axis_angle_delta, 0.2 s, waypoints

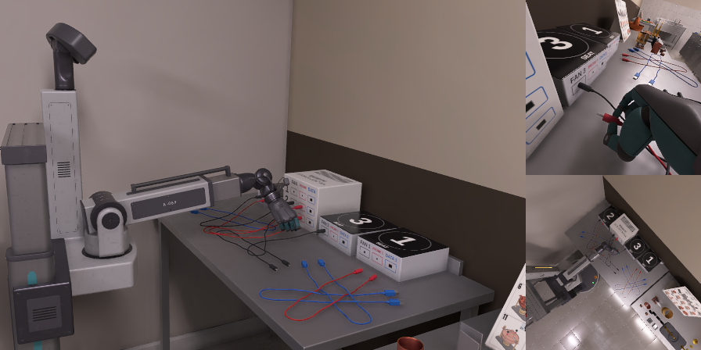R 713 -70 34, 40 7 -92, 5 -100 -6, 0, tips 17 36 104, 19 59 104, 7 32 70, -8 29 64, -17 31 56. Base. Camera -127 -1646 683, 40 89 -24, 92 -40 3

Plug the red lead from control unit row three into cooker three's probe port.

position: 1.1 -3.0 1.5; rotation: -0.23 0.39 -0.89 1.2; gripper: 0.0; thumb: 0.1 0.8 -0.4; index: 0.2 -0.9 -0.5; middle: 0.0 0.0 0.0; ring: 0.0 0.0 -0.2; little: 0.1 -0.1 0.1
base: 0.0 0.0 0.0
